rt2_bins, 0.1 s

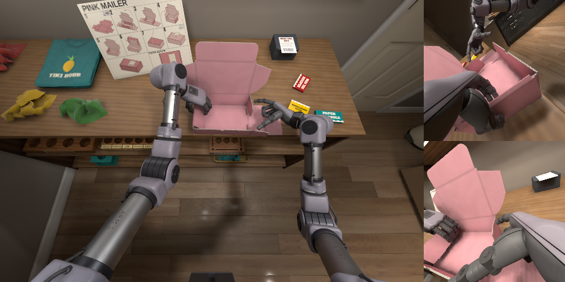R 560 -195 930, -5 82 -57, 100 1 -8, 95, tips 53 -28 111, 28 120 116, 5 43 83, -11 37 58, -27 36 55. L 603 61 901, 0 0 -100, 2 100 0, 37, tips 15 -23 124, 23 -75 125, 5 -77 125, -13 -74 122, -37 -88 109. Base. Head 0 69. Camera 216 0 1526, 36 0 -93, 0 -100 0

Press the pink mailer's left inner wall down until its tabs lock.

0 128 128 128 128 128 128 17 128 128 128 128 124 129 128 130 130 128 128 128 128 128 128 128 128 128 128 128 128 195 128 128 128 128 128 128 128 128 128 128 128 128 128 128 128 128 128 128 128 128
